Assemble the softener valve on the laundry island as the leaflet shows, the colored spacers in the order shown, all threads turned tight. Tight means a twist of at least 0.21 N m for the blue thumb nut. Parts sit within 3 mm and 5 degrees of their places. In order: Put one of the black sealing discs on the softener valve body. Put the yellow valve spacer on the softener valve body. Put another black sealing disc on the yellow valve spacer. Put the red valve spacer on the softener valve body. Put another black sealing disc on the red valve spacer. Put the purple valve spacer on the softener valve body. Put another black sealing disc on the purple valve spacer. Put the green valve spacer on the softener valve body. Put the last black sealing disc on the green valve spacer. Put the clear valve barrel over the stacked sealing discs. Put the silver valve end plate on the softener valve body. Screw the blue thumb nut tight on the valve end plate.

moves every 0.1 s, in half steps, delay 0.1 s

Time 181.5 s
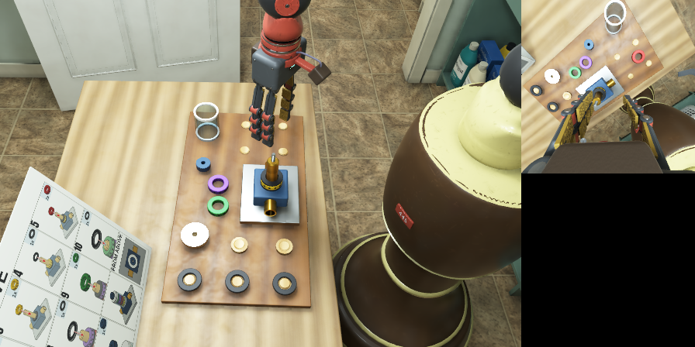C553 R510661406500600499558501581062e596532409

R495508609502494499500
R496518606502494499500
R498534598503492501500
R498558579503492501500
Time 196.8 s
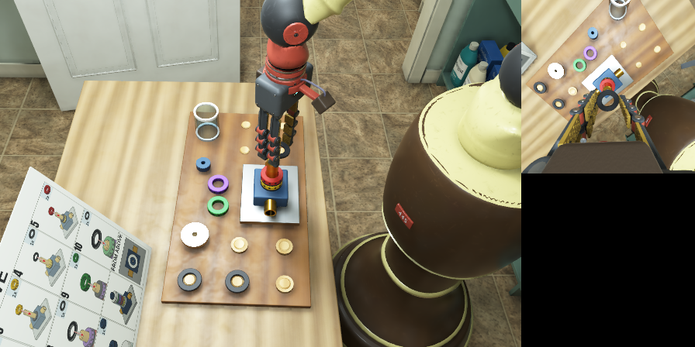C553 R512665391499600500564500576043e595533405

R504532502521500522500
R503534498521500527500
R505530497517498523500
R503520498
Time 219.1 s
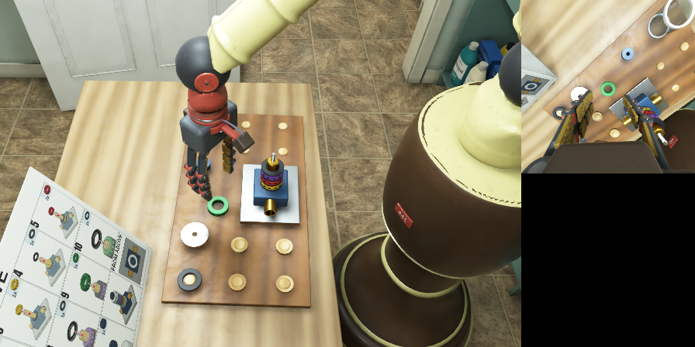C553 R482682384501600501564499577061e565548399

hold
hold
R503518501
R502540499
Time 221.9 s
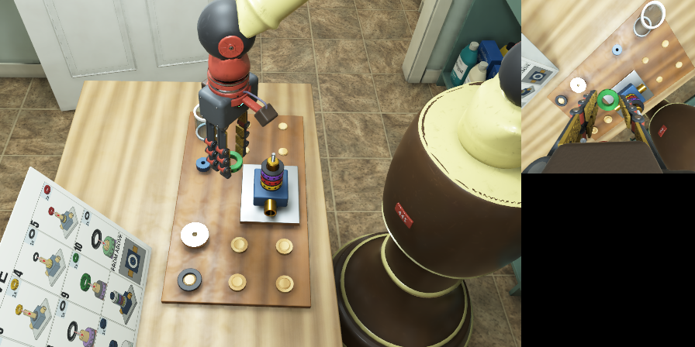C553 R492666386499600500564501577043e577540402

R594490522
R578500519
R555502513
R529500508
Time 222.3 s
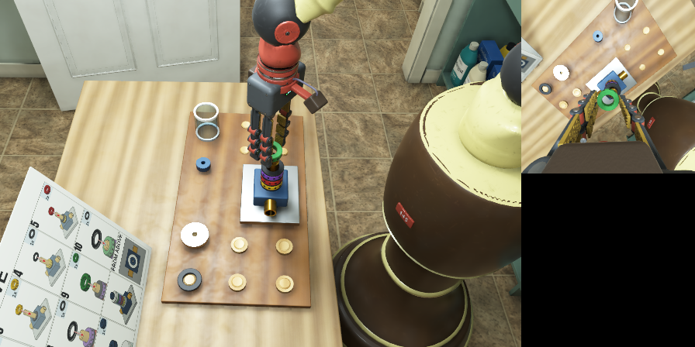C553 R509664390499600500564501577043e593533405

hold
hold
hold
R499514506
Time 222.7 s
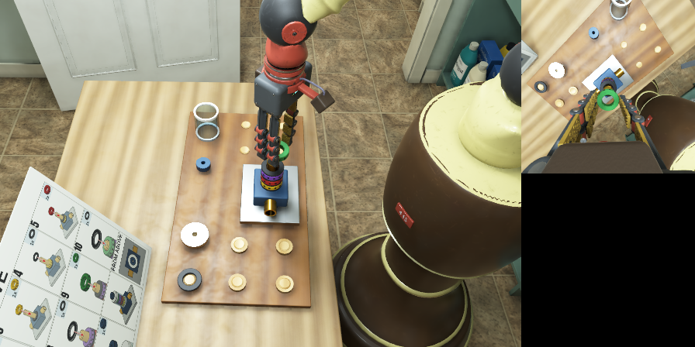C553 R511664391500600500564500577043e595532405

R495532510
R494536509
R498528504
R501518502
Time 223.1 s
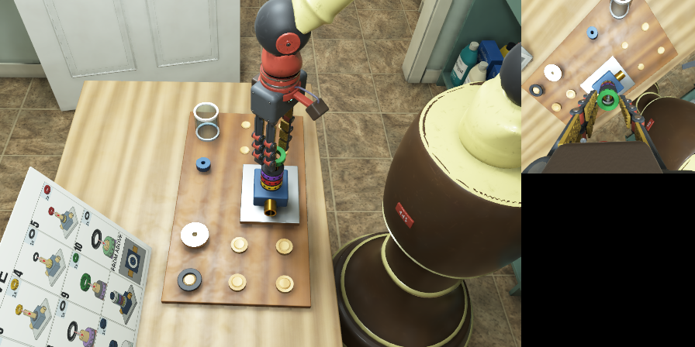C553 R510670392501600500564500577043e591534405

R504514502
R503516501
R503520501500500500518
R503516501
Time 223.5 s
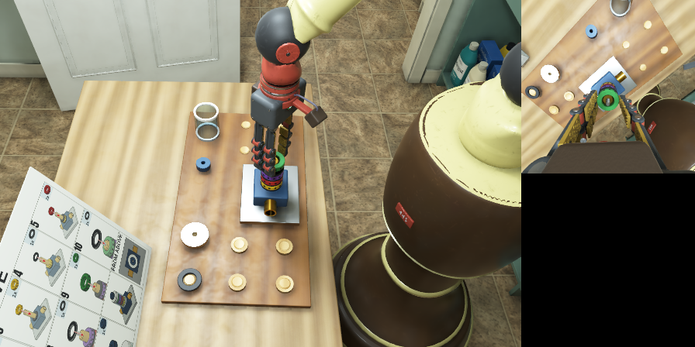C553 R510675392500600500564500577043e588536405

R503508501
hold
hold
hold
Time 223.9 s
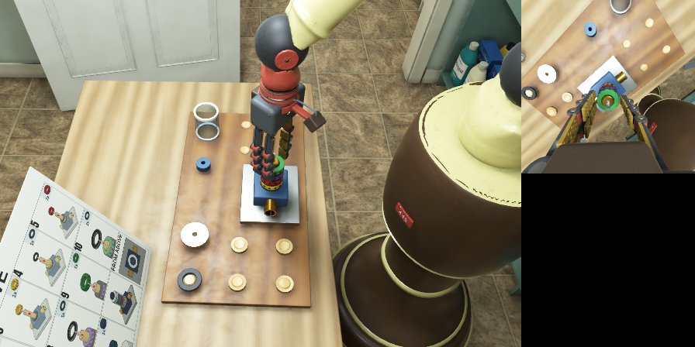C553 R510677392500600500564500577053e587537405

hold
hold
R500472500
R499444498
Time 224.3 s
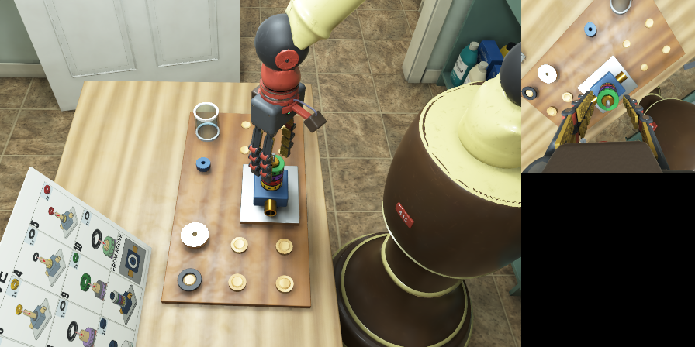C553 R510676392500600500564500577061e587537405

R490424485
R477428467
R455454443
R443486427
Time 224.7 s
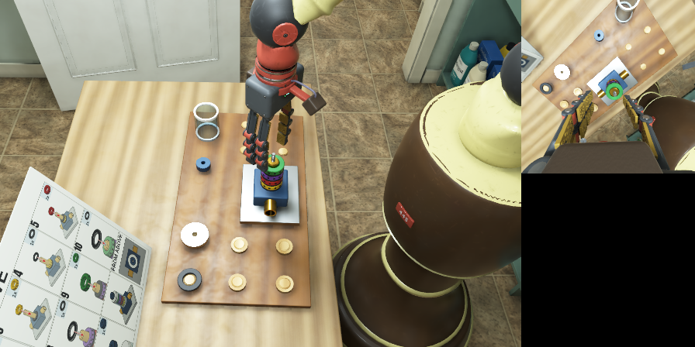C553 R507662387500600500564500577061e592533404

R437502419
R437502419
R441500421
R442502423
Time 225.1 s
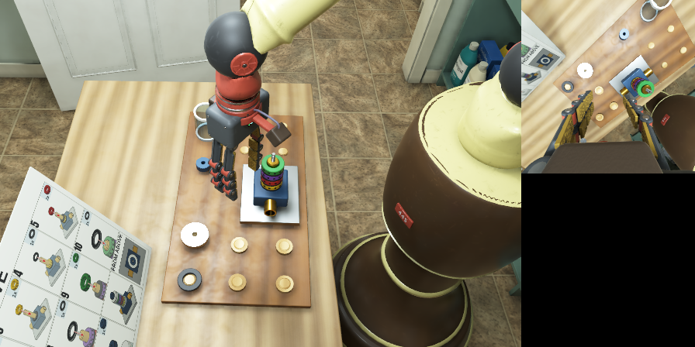C553 R493662370501600501564499577061e581538397

R441502421
R440506422
R441520424499500503500
R445536431
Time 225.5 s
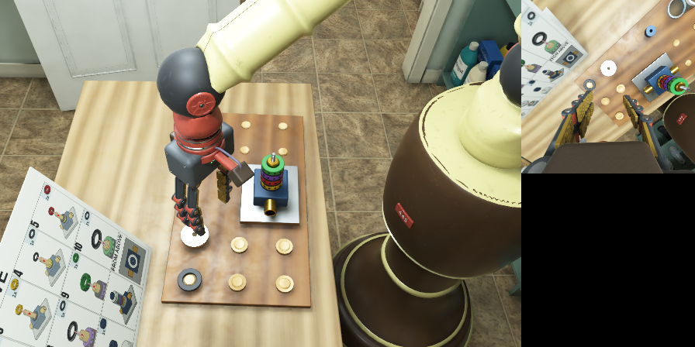C553 R480664353501600501564499577061e569546388

R459556446
R472572463
R487568482
R495550496
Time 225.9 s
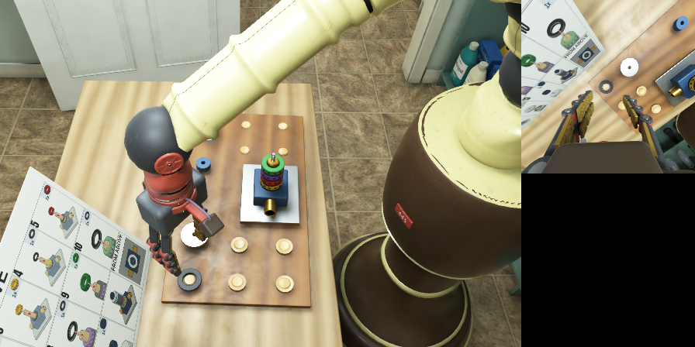C553 R471677342501600501564499577061e558557380

R500526504
hold
hold
R501496502
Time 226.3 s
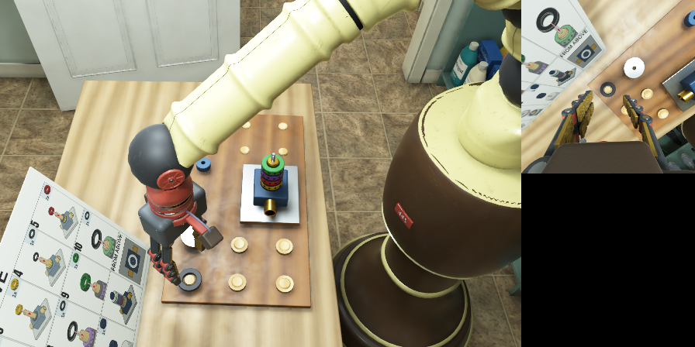C553 R471682342500600500564500577061e556560379

R501500502
R501516502
R501536502
R503550501
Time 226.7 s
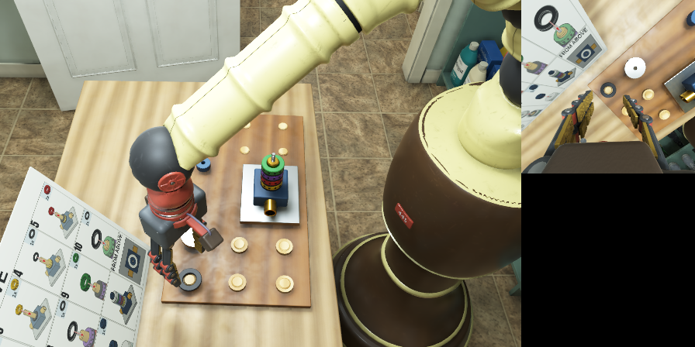C553 R471685342500600500564500577061e555561378

R503554501
R502550503
R502542503
R501532502
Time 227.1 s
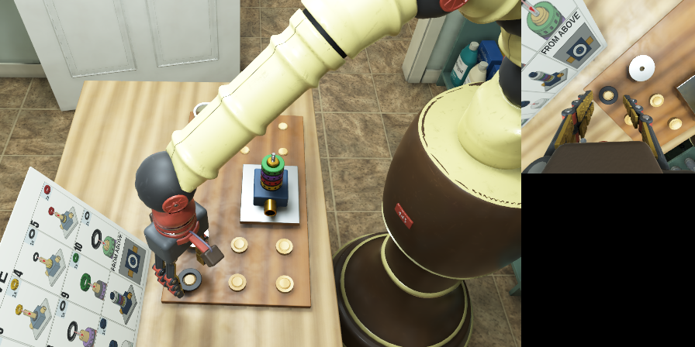C553 R471696341500600500564500577061e551567377

R504528502498500501474
R502518503
R502506503
R501500502500500500500
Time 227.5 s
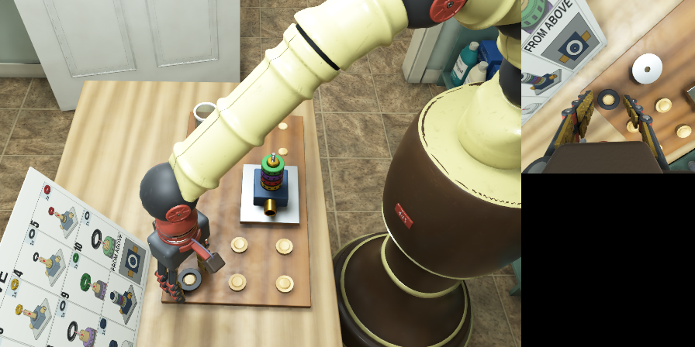C553 R471702341500600500564500577061e550570376

hold
hold
hold
hold
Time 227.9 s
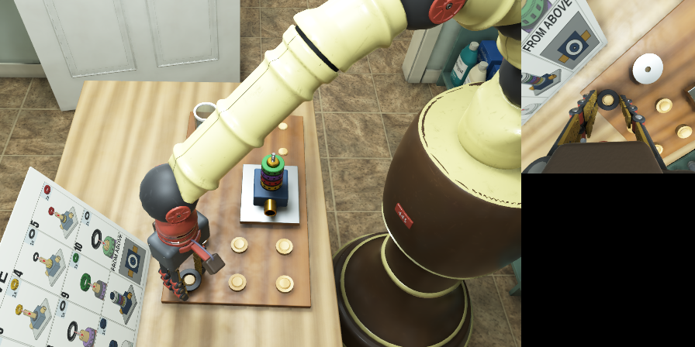C553 R471702341500600500564500577044e549570376

R501474502
R501450502
R501418502
R503402505
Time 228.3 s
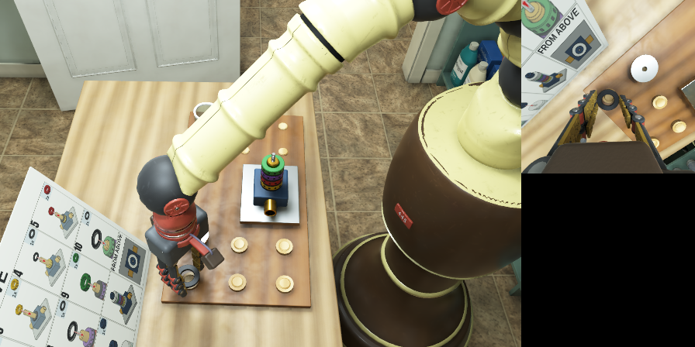C553 R471696341500600500564500577043e551567377

R504388507
R511388514
R526398533
R541414554
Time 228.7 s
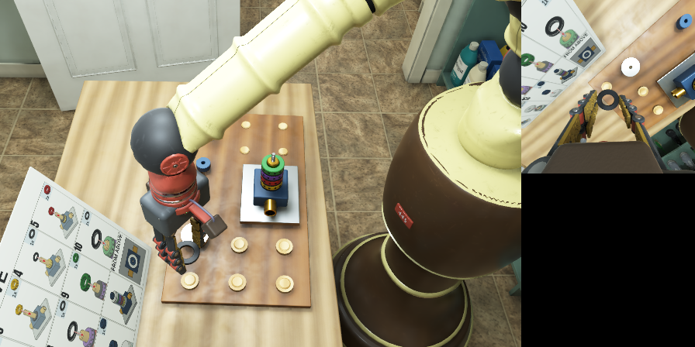C553 R473674343499600500564501577043e559557380

R557442573
R569468584
R572490589
R572498589
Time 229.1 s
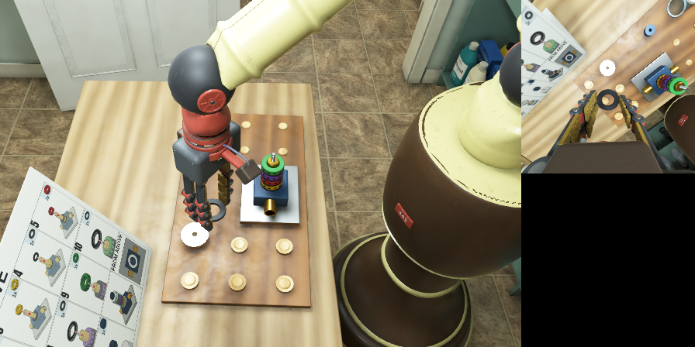C553 R485663358499600499564501577043e571544390

R572500589
R575502590
R575500590
R571500588
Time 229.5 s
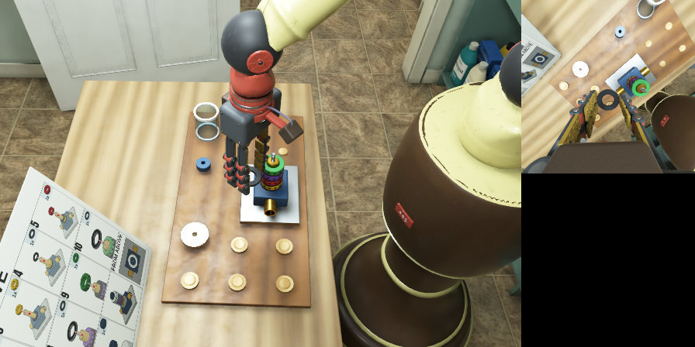C553 R500664377499600499564501577043e584537399

R559500572
R545502552
R524500527
hold
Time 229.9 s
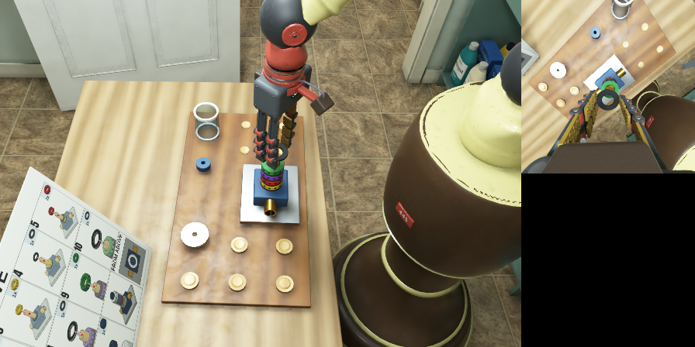C553 R511664391499600500564501577043e594533405

hold
hold
R502514503509500511500
R501530506518500522500
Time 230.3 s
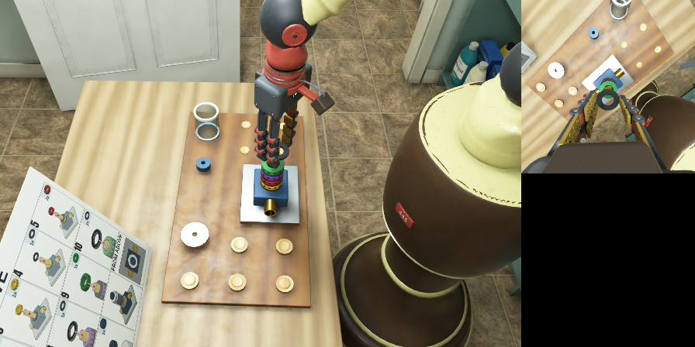C553 R511665391499600501564500577043e595533405

R504538502521500527500
R506534499520500525500
R503524498
R500512500500500504500
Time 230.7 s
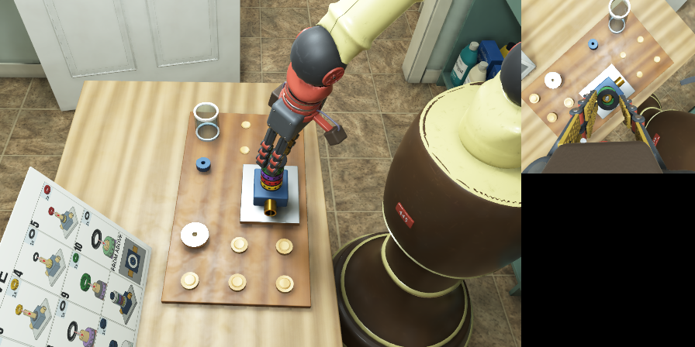C553 R512673391483597515564499577043e597534403

R494506506494500494500
R492502510491500489500
R494500509485500483500
R497500507482500478518
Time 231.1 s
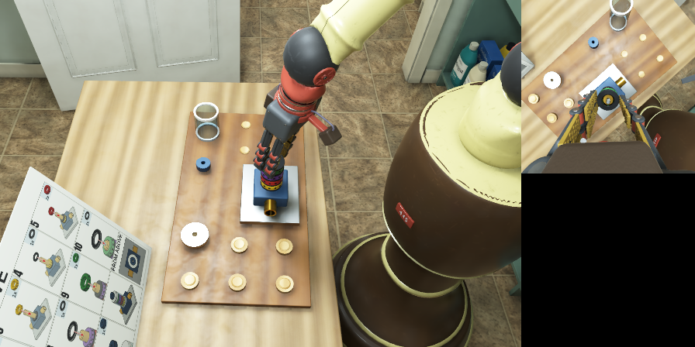C553 R510674392488599511564500577043e595535402

R499500503484500482500
R501502502488500489500
R503500501494500494500
hold
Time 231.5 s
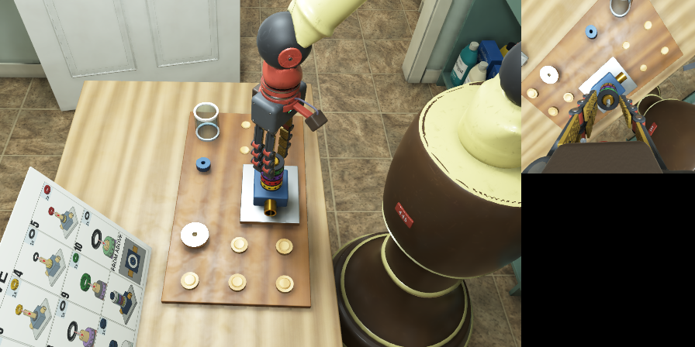C553 R510675392500600500564500577048e589536404

hold
hold
hold
R503472501
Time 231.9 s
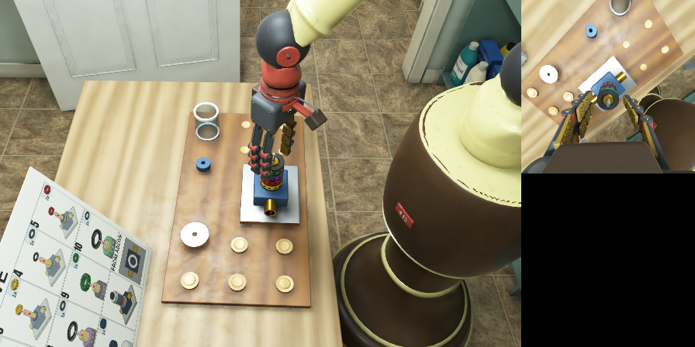C553 R510675392500600500564500577062e588536405

R499446506500500500510
R485430521
R470438542
R451462561
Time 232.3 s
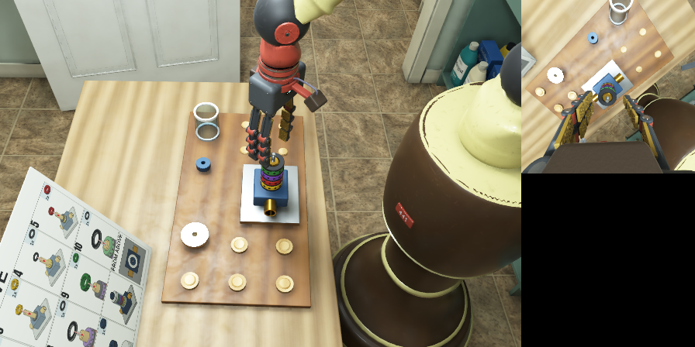C553 R508664395499600500564500577062e592534406

R440490573
R434502579
R435504581
R439502580
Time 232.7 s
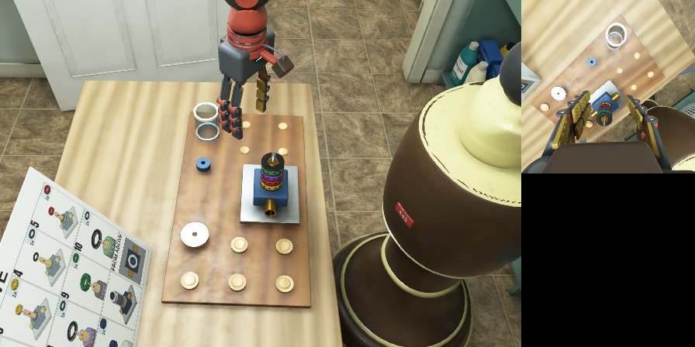C553 R495662410500600500564500577072e585536410

R441502579501500502500
R440504578
R441510575
R447530566
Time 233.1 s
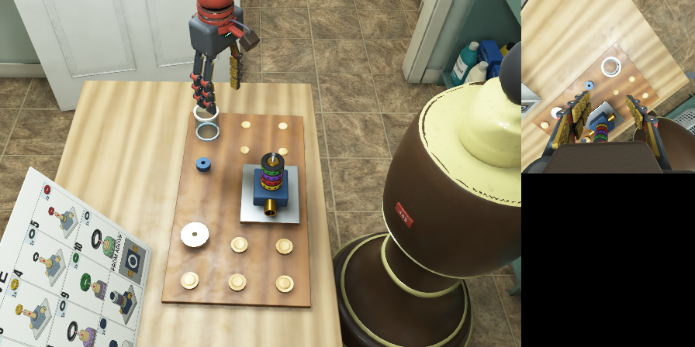C553 R482664427501600499564500577072e574541417

R457550553
R477554531
R491544513
R503524501
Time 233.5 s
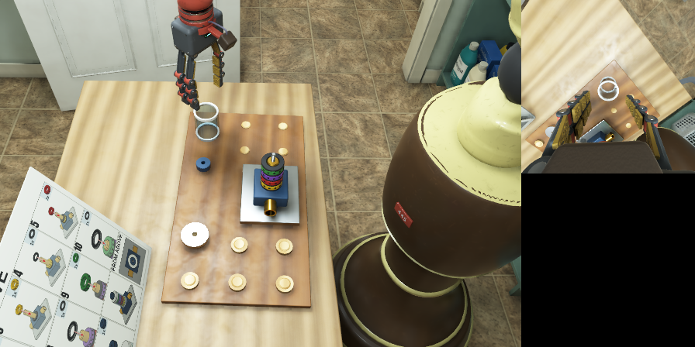C553 R473674437501600500564500577072e563549422

R505506497
hold
hold
hold
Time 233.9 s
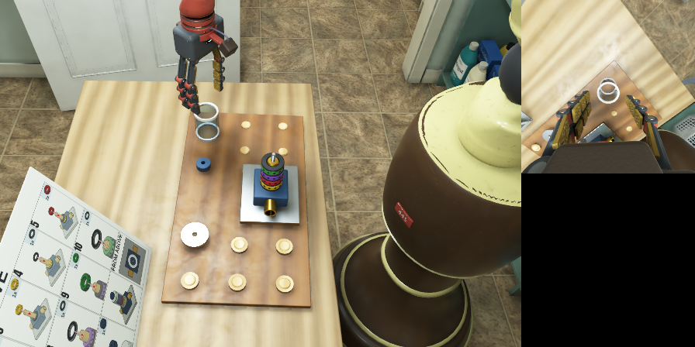C553 R473676437500600500564500577072e561550422

hold
hold
R503496498
hold
R503496498
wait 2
R503518501
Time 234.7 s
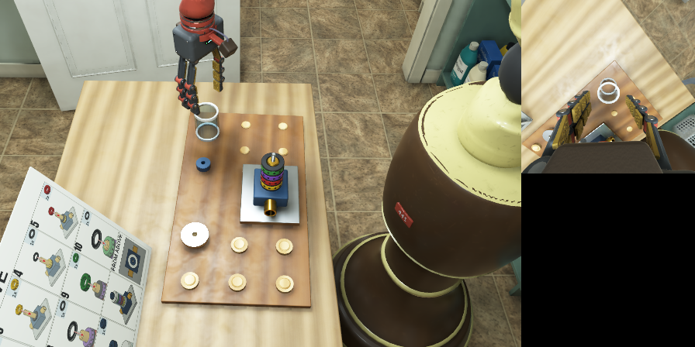C553 R473676437500600500564500577072e561550422

R503540501
R503552501
R503548501
R504542500
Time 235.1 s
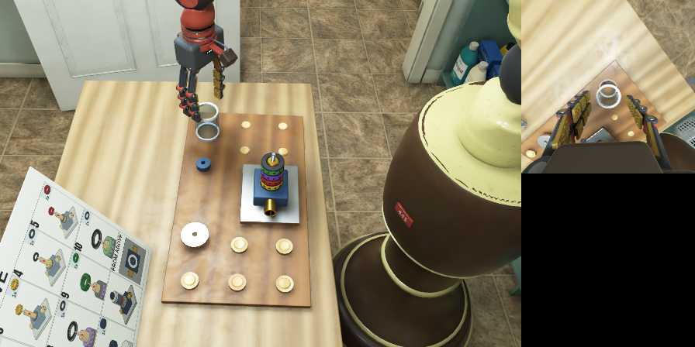C553 R473684437500600500564500577072e558553423

R506534499500500500473
R503518498
R502506499
hold
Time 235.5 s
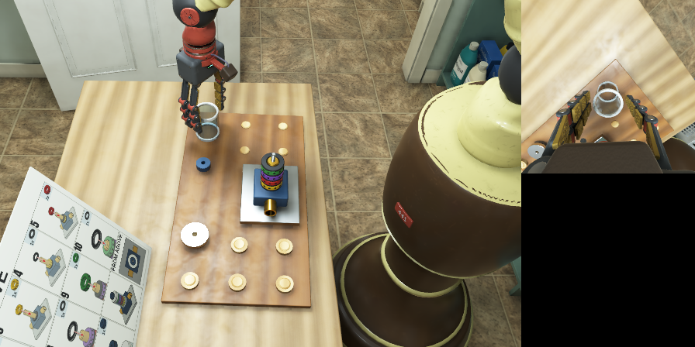C553 R474692437501600500564500577072e555557423

hold
hold
hold
hold
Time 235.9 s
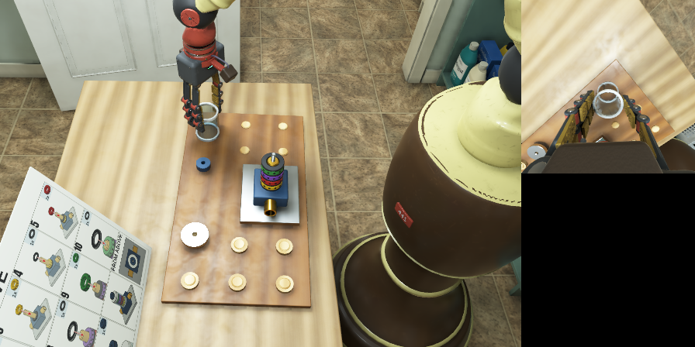C553 R473692437500600500564500577054e555557423

R502476499
R502454499
R502424499
R504408500
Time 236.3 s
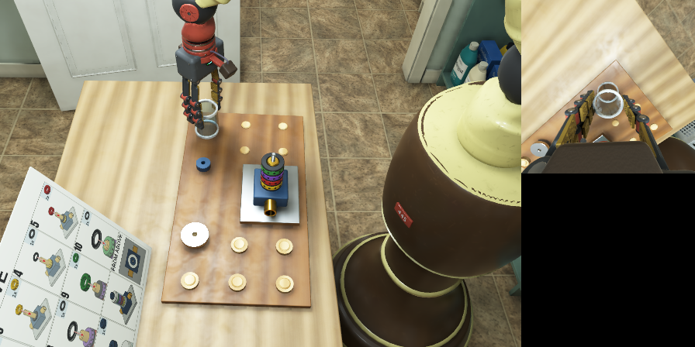C553 R473688437500600500564500577054e557555423

R505394497
R511394491
R520398476500500500500
R534410460
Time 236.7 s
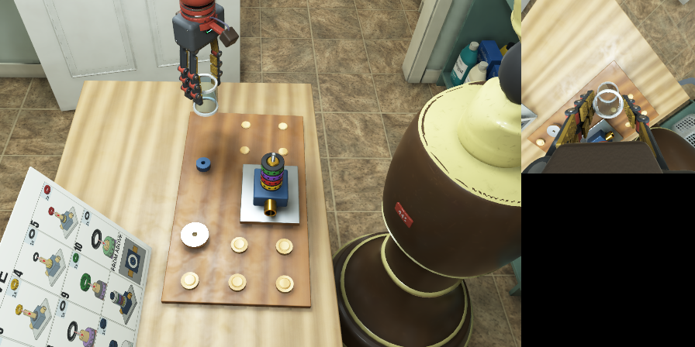C553 R474667436500600500564500577054e565547421

R552434439
R564458425
R568482417
R568494417
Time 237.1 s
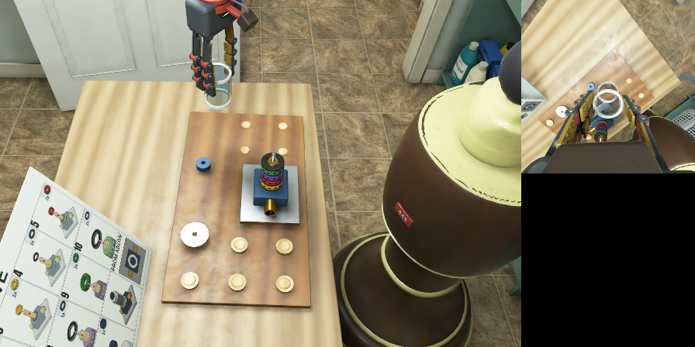C553 R484653425499600501564500577054e579538416

R570502416
R570500416
R571500418
R569498422
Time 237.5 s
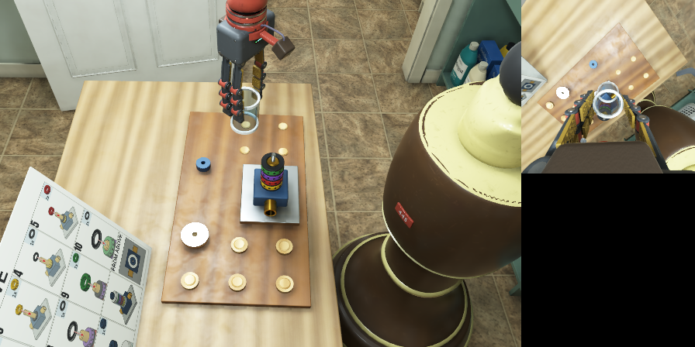C553 R498653407499600501564500577054e590533410

R556500434
R541500453
R521500477
R507498493
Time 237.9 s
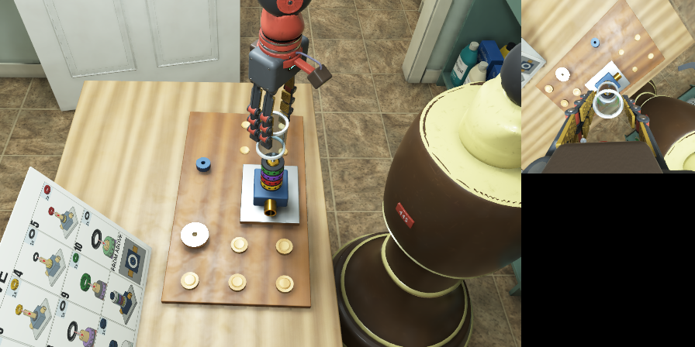C553 R509654393499600501564500577054e599531407

R501498502
hold
hold
hold
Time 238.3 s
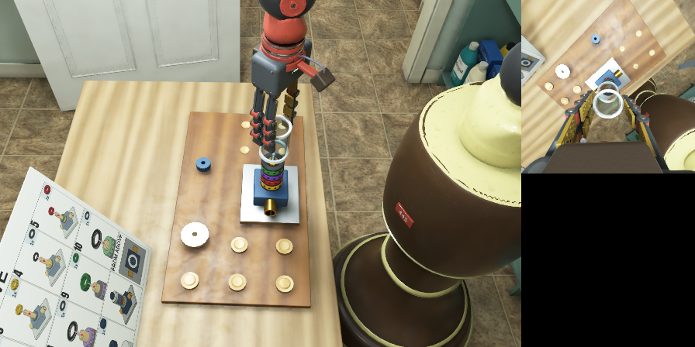C553 R510654392500600500564500577054e599531406

hold
R502496503
hold
hold
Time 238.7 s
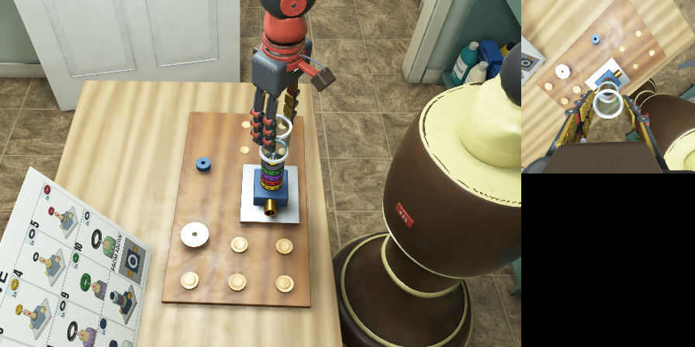C553 R510654392500600500564500577054e599531407

hold
R503518501
R503536501
R503536501
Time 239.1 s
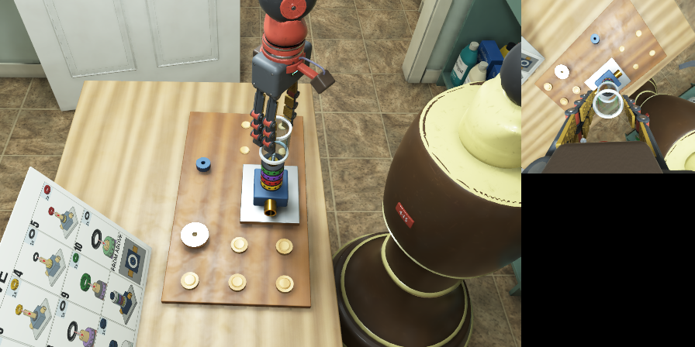C553 R510657392500600500564500577054e599531406

R500522500
R503518501
R504518502
R503524501
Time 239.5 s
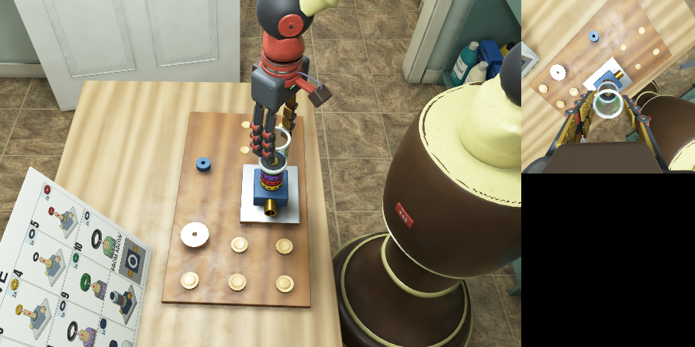C553 R510663392500600500564500577054e595533406

R501530502
R501532502
R501532502
R503532501
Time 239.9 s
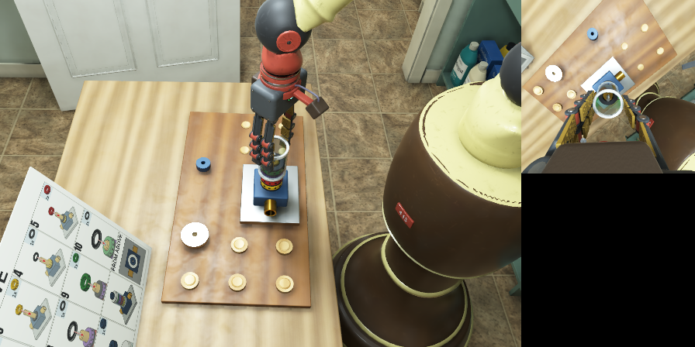C553 R510670392500600500564500577054e592534405

R503534501
R503532501
R503530501500500500518
R503518501
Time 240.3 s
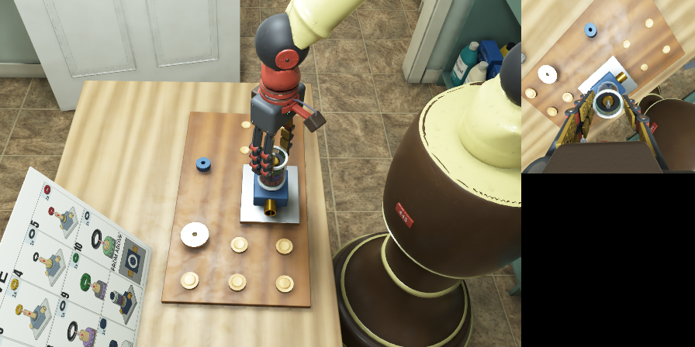C553 R510677392500600500564500577054e587537405

R503506501
hold
hold
hold
